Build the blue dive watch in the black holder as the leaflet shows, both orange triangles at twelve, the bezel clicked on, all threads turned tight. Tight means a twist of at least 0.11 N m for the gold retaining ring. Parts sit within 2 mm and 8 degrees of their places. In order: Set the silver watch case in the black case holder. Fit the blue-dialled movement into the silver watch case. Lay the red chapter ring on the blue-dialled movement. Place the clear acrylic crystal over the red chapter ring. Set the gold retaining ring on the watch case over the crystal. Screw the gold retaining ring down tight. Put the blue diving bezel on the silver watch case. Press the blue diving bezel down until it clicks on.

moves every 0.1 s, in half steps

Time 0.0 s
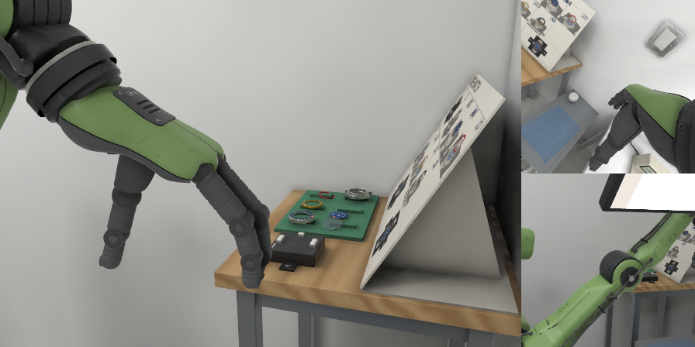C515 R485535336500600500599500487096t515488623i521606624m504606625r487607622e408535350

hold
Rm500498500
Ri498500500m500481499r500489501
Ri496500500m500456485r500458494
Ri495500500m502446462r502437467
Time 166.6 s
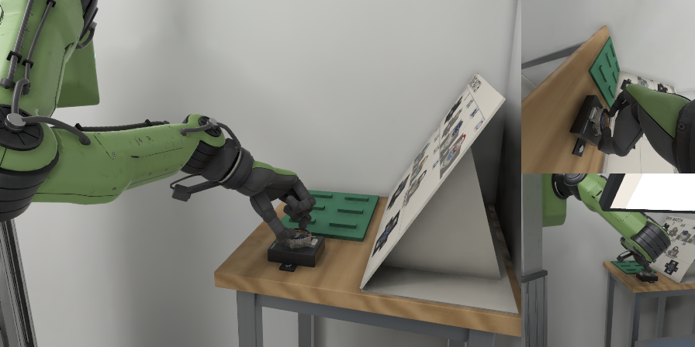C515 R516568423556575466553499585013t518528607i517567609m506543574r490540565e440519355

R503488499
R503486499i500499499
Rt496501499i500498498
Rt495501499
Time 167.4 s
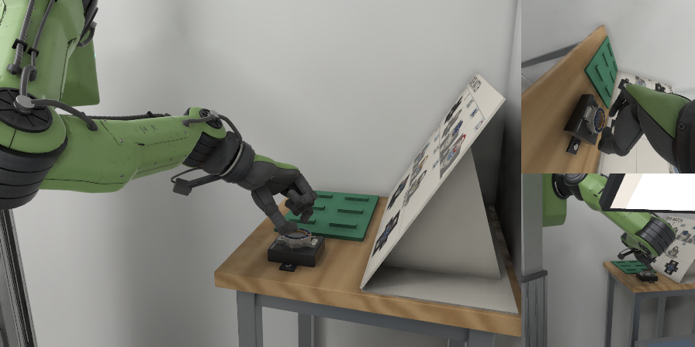C515 R516565422556575466553499585012t517528606i517567608m506543574r490540565e443515354

R500488500t498487502i498513501
R500486500t497485506i498515506
R499486502498500499500t498489505
R499486502
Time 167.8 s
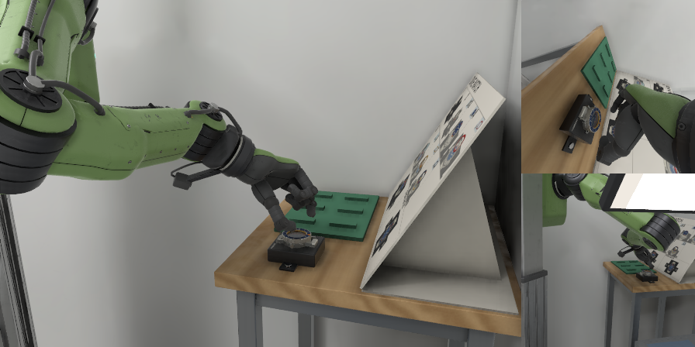C515 R516563422556575465553499585034t515513612i515582613m506543574r490540565e446511353

R500486500
R500490500
hold
hold
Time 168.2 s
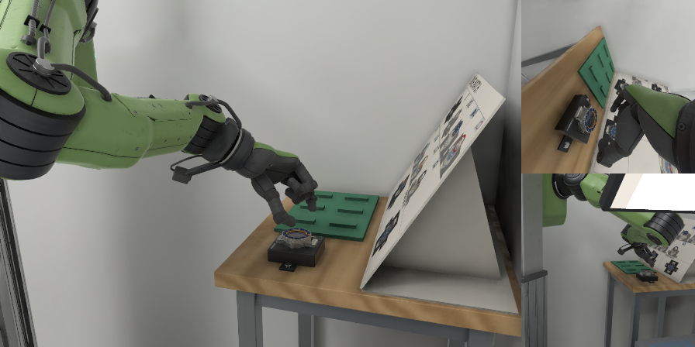C515 R516561423556575465553500585037t515511612i515583614m506543574r490540565e448508353

hold
R500496500
R500486500e501482498
R500470500500500500500e500468500
R498454499e506448499
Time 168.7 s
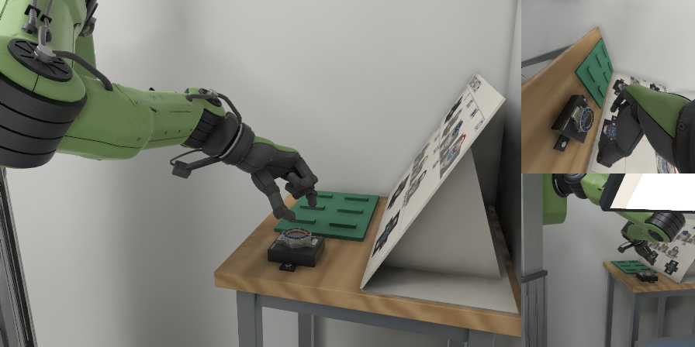C515 R516558423556575465553500585037t515511612i515583614m506543574r490540565e449504352

R498444499e517430497
R500446500e513438499
R500452500e506450499
R500460500e497462501
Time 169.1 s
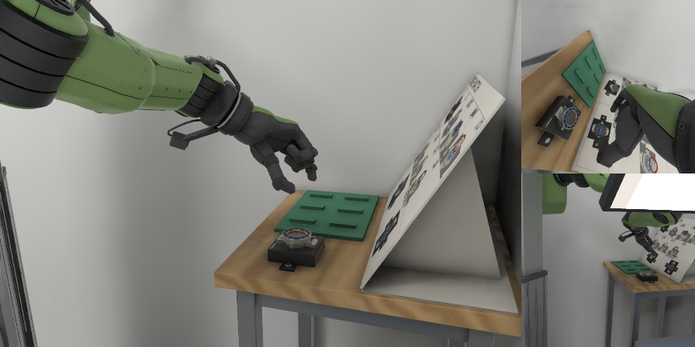C515 R516547423556575465553500585037t515511612i515583614m506543574r490540565e451492352

R498460499e497462501
R500458500e497460501
R500458500e496462499
R500468500e481482504
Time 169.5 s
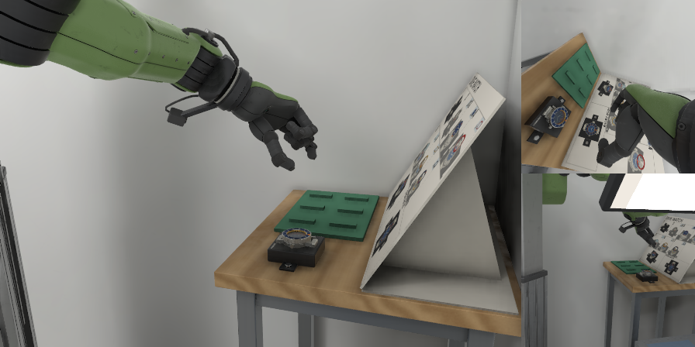C515 R516538423556575465553500585037t515511612i515583614m506543574r490540565e451483352

R500484500e481498504
Re491502503
R500500500
hold
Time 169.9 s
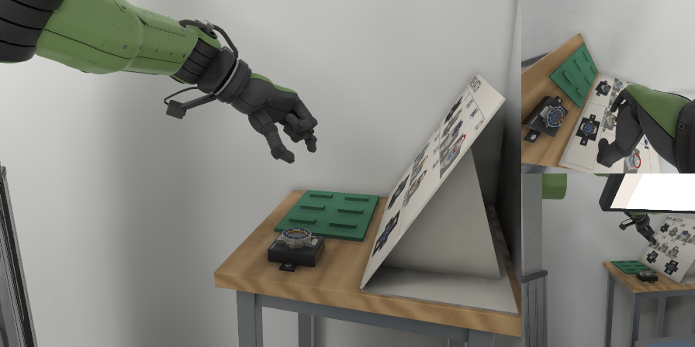C515 R516536422556575465553500585037t515511612i515583614m506543574r490540565e448483352

hold
hold
hold
hold
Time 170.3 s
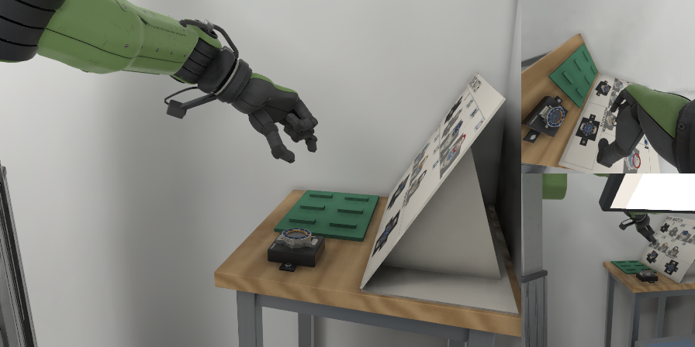C515 R516536422556575465553500585037t515511612i515583614m506543574r490540565e448483352

hold
hold
hold
hold
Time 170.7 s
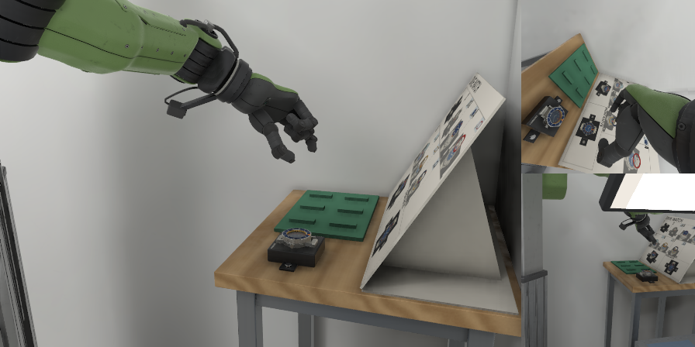C515 R516536423556575465553500585037t515511612i515583614m506543574r490540565e448483352

hold
hold
hold
hold
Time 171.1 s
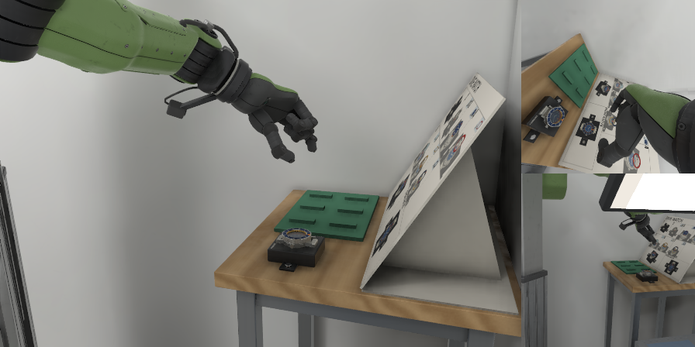C515 R516536422556575465553500585037t515511612i515583614m506543574r490540565e448483352

done
